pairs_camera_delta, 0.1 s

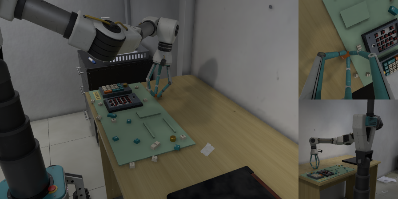R 30 -25 1106, -17 90 40, -84 -34 43, 12, tips 0 -14 199, 9 5 199, -12 7 200. Base. Camera 528, -2 -88 -47

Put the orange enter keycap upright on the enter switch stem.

position x=-8 y=-15 z=-14 rotation rx=-0.1 ry=+0.2 rz=-0.4 grip=-12 thumb thumb_x=+0 thumb_y=+5 thumb_z=-1 index index_x=-3 index_y=-2 index_z=-1 middle middle_x=+5 middle_y=-6 middle_z=-2 | base forward=+0 left=+0 turn_left=+0.0
